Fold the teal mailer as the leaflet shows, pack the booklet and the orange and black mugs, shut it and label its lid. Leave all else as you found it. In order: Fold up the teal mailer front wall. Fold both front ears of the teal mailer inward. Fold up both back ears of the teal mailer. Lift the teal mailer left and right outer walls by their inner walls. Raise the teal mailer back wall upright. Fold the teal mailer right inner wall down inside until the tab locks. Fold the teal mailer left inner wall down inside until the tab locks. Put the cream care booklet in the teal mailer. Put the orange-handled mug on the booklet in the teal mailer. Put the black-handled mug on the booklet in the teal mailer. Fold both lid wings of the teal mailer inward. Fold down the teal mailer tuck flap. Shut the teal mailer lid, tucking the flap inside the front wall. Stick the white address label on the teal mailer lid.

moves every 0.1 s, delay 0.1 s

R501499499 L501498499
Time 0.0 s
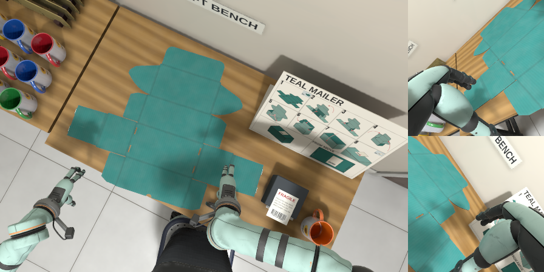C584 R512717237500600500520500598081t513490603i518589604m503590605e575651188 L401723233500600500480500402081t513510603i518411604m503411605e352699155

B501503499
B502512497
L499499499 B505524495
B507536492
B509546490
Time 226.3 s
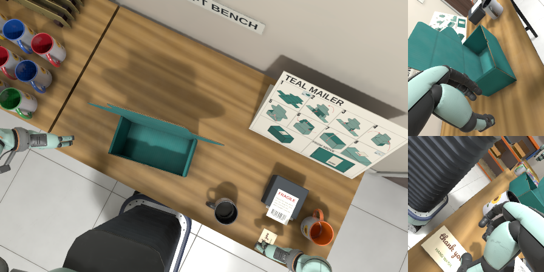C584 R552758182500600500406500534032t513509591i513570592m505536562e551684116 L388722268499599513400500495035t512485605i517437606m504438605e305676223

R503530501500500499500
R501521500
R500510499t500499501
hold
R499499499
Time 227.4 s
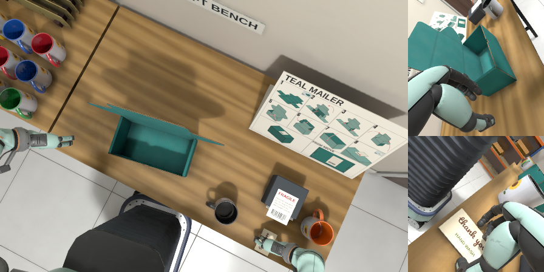C584 R553773183500600500406500534036t513506595i513572596m505536562e550696118 L388722268499599513400499495035t512485605i517437606m504438605e305676223

Rt500503497i500498498
R499500500t500503500i500497499m500500499
R499500500t500500499i500499499m500501500
R500500499t500501500i500499500m500500499
Rt500502500i500498500m500500498
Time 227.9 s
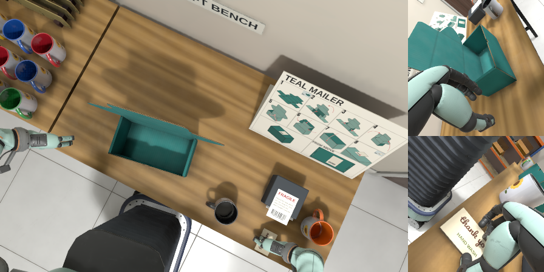C584 R553773183500600500406500534031t513509592i513569592m505537562e550697119 L388722268499599513400500495035t512485605i517437606m504438605e305676223

R500500499t500503499i500498499m500500497
hold
R499501499m500500498
Rm500500498
Rt500499500i500499500m500500499
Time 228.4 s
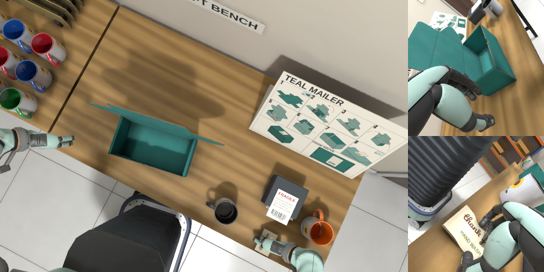C584 R553774183500600500406500534029t513511591i513568591m505537559e550697119 L388722268499599513400500495035t512485605i517437606m504438605e305676223

R500499499
R500497499m500500501
R500495499m500500502
R499492499t500501500
R499488499t500502500i500498500m500500501
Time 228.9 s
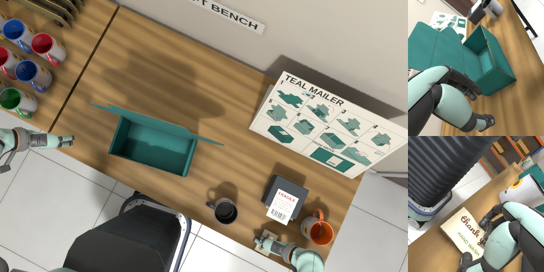C584 R553773183500600500406500534030t513510591i513569591m505537559e550697118 L388722268499599513400499495035t512485605i517437606m504438605e305676223

R499478500m500500499
R499469500t500503499i501497500
R499469499
R499475499t500502500i500498500
R499485499
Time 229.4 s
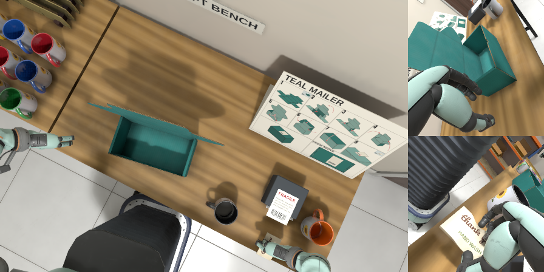C584 R553760183501600500406500534028t513512590i513568591m505537559e551687117 L388722268499599513400500495035t512485605i517437606m504438605e305676223

Rt499500500m500500501
Ri500499500
Rm500500502
R500497500
R499485501e502485502
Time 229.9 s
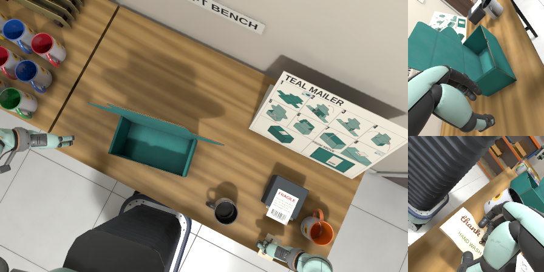C584 R553758183500600500406500534029t512511591i513568591m505537560e551684116 L388722268499599513400499495035t512485605i517437606m504438605e305676223

R497471503e502477501
R495459507500500499500t501500500i500499500e500479498 Le499500500
R494452510e499478499
R489457520499500499500e502478511 Le500505500
R484465532498500498500e506485522
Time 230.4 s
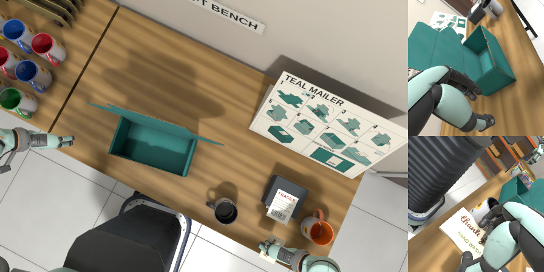C584 R551742186501600500406501534029t513511591i513568592m505537561e552674116 L388722268499599513400500495035t512485605i517437606m504438605e305676223

R480479540499500497500m500500501e508500528 L499500500
R479489544499500497500t499500500e510519531
R478494546499500497500e509532537 Le500502500
R477495547500500497500
R474496547500500496500
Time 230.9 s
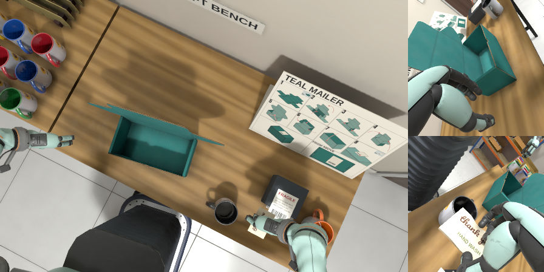C584 R540731210508600497406508534029t513511591i513568592m505537561e556677132 L388722268499599513400499495035t512485605i517437606m504438605e305677223

R472496546499500496500
R468496544499500496500
R464497541500500496500
R461498537500500496500
R457498532500500496500
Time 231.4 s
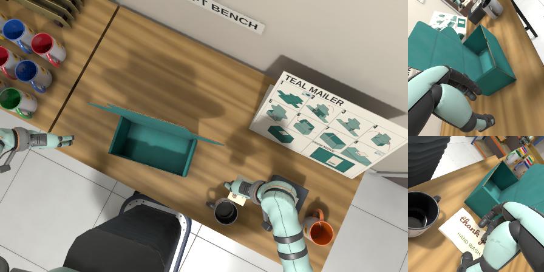C584 R524730234515599494407516534030t513511591i513568592m505537561e555689158 L388722268499599513400499495035t512485605i517437606m504438605e305677223

R454498527499500497500
R451499524499500497500
R450499522500500496500
R450499520500500497500
R450499519500500497500
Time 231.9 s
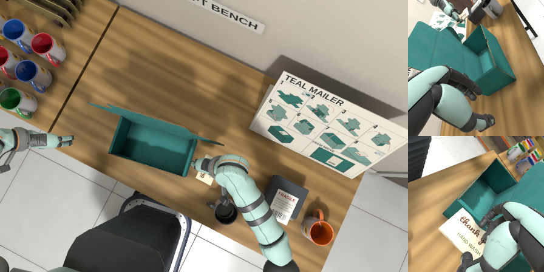C584 R498730249523597492409524533030t513511591i513568592m505537561e546692182 L388722268499599513400499495035t512485605i517437606m504438605e305677223

R450500519500499498500
R451500519500499499500e467505536
R451501518500500499500e465506533
R451502518
R452504518
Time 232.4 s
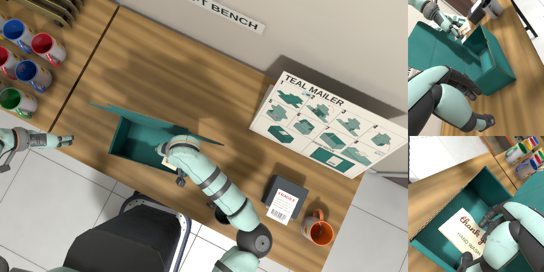C584 R474731259526596490410528532030t513511591i513568592m505537561e529693202 L388722268499599513400499495035t512485605i517437606m504438605e304677223

R457513516
R465526513
R480540507
R494549501
R501552499
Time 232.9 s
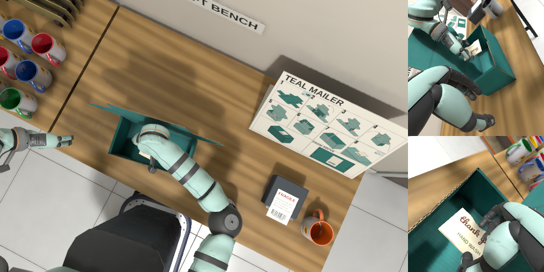C584 R452745267527596490410528532030t513511591i513568592m505537561e512699212 L387722268499599513400500495035t512485605i517437606m504438605e305677223

R502551498
R501543498
R501533499
R501521499
R501511498
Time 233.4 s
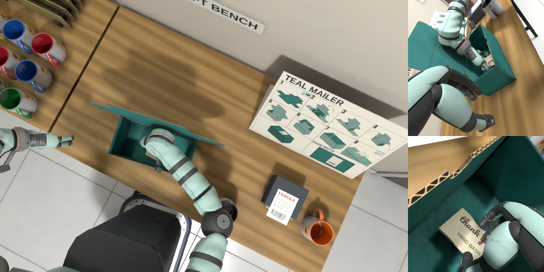C584 R453769267526596490410528532030t513511591i513568592m505537561e506712208 L388722268499599513400500495035t512485605i517437606m504438605e304677223

R501503498
hold
R501499499
hold
R500498499i500499500
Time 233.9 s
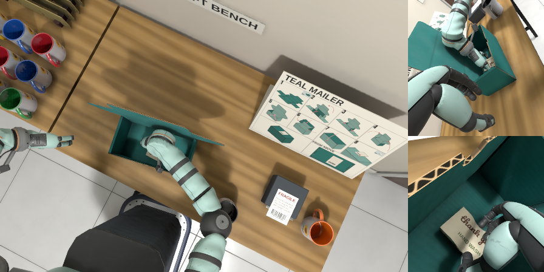C584 R453771267526596491410528532030t513511591i513568592m505537561e506714207 L388722268499599513400500495035t512485605i517437606m504438605e304677223

R500497499i500499500
R501496499t500499500i500501500
R501494499
R500493498t499498500i500502501
R500493498t500497501i500503502
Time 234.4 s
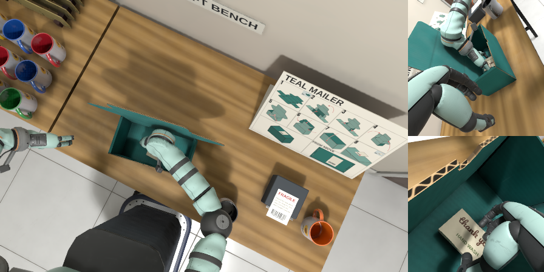C584 R453769267526596491410528532031t513510591i513569592m505537561e506713207 L388722268499599513400500495035t512485605i517437606m504438605e304677223

R501493499t500494505i500505506
R501491499t500493508i500505507
R500488499t500495506i500505506m500500501
R500481498
R501474498t500499501
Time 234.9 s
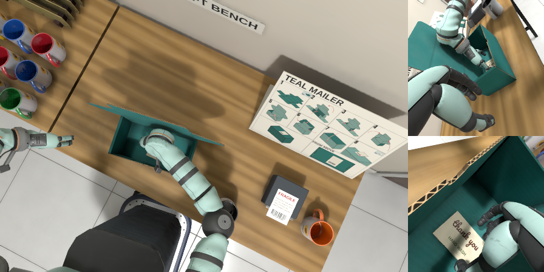C584 R453765267526596491410528532042t512502598i513577600m505537562e507712208 L388722268499599513400500495035t512485605i517437606m504438605e304677223

R500465498
R500457497
R500453497
R500454497
R500461497
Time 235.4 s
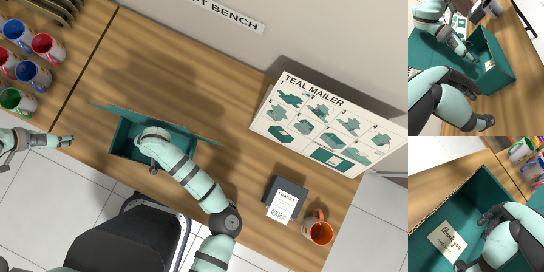C584 R453744266526596491410528533043t512502599i513577600m505537562e512702211 L388722268499599513400500495035t512485605i517437606m504438605e304677223

R500469497
R500481498
hold
hold
R501499499
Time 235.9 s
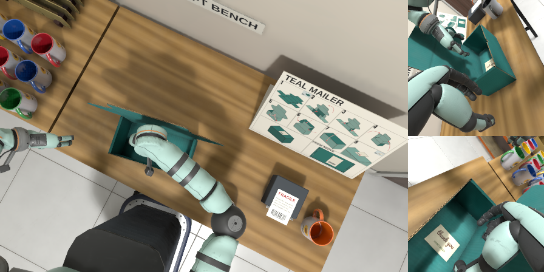C584 R452733266526596491410528532043t512502599i513577600m505537562e513694213 L388722268499599513400500495035t512485605i517437606m504438605e304677223

hold
hold
R501499498
R502499498
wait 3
Rt500499501i500501500
Rt501493502i501509499m499502509
Rt501480500i503521496m498520528
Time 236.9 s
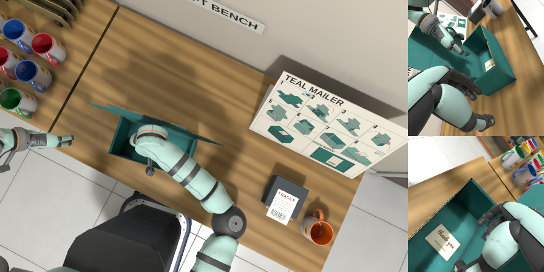C584 R453733266526596491410528532044t512501599i513578600m505537562e513694213 L388722268499599513400500495035t512485605i517437606m504438605e304677223

Rt500472492i504528491m498552533
Rt500475489i504524490m499565522
Rm500558502
hold
Rt500497497i501502499m500514494
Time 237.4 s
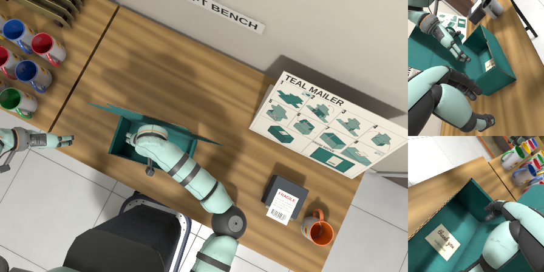C584 R453733266526596491410528532081t513471591i517609590m503603595e513694213 L388722268499599513400500495035t512485605i517437606m504438605e304677223

hold
R507498497t500505504i500495504m500495505
R519497492500502501500t500510508i500489508m500488509
R533496487501503502500t500511508i500488509m500488509
R545495483501503502500t500509506i500489508m500489507
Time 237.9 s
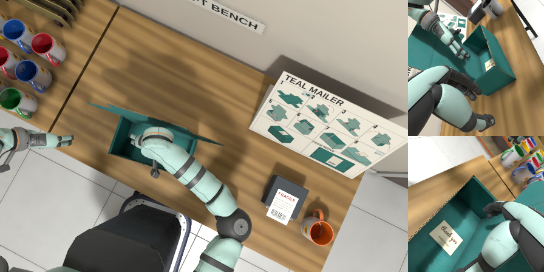C584 R458733264525596491410527534081t513475594i518603595m503603597e517694211 L388722268499599513400500495035t512485605i517437606m504438605e304677223

R551494482501504502500i500496503m500495503e537504470
R553494481501504502500t500503502i500495503m500496502
R552495481500504502500t500503502i500499501m500501500
R552495481500504502500t500497498i500495502m500498501
R553495481501505502500t500495497i500499501m500499501
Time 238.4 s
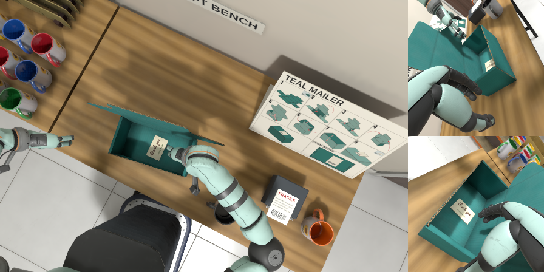C584 R486731254520598491412522541081t513483600i517595601m503596602e537695194 L388722268499599513400500495035t512485605i517437606m504438605e304677223

R553495481501505502500t500502501
R553495482500504502500t500502501i500498501
R553495484500504502500t499500500i501500500
R553496487501504502500t500502501
R553497491501504502500i500499500m500498500e508498477
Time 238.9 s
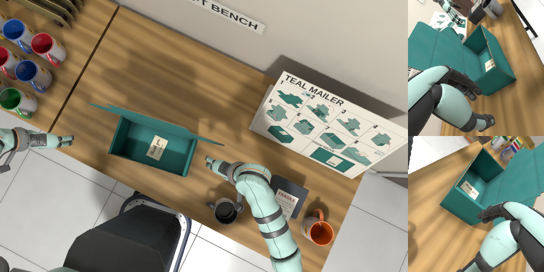C584 R515728245515599492415517549081t513482599i518593602m503595603e550691173 L388722268499599513400500495035t512485605i517437606m504438605e304677223

R554497494501504502500t500501500i500501499m500500499
R555498498501504502500t500502501m500501500
R555499500501505501500m500501500
R554499501501505501500
R553499499501504501500
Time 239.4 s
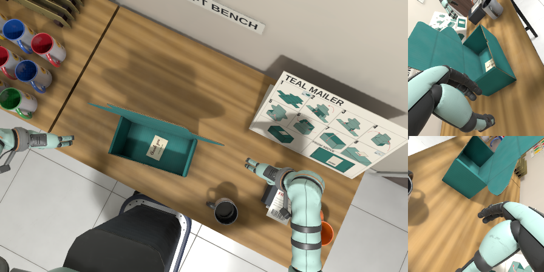C584 R545728244510599493418512556081t513484601i518594601m503595602e553690164 L388722268499599513400500495035t512485605i517437606m504438605e304677223

R553500494502504501500
R550501486502505501500
R544503474502505501500
R537505463501505501500
R530505455501505501500
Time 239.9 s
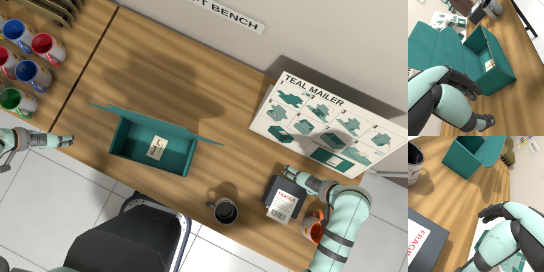C584 R572729236505600496423507564081t513485601i518594601m503595603e554689163 L388722268499599513400500495035t512485605i517437606m504438605e304677223

R525506451502504501500
R523507450502504502500
R523506451501504502500
R523506452501504501500
R521506455501504501500e498505476
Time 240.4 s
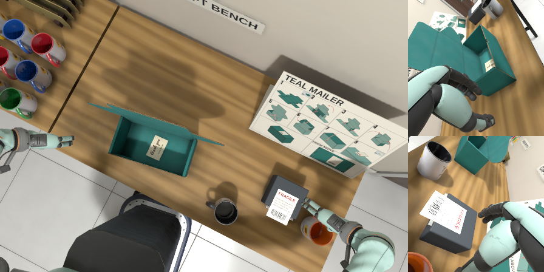C584 R586734210502600499428502570081t513485601i518594601m503595603e556687144 L388722268499599513400500495035t512485605i517437606m504438605e304677223

R517505462501503502500e497512485
R512504473500502501500e498511492
R505501488e499506498
hold
hold
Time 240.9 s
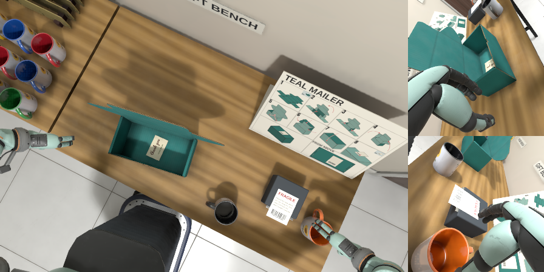C584 R593736195500600500431500573081t513485601i518594601m503595603e555690135 L388722268499599513400499495035t512485605i517437606m504438605e305677223

hold
hold
hold
R497498499
hold
hold
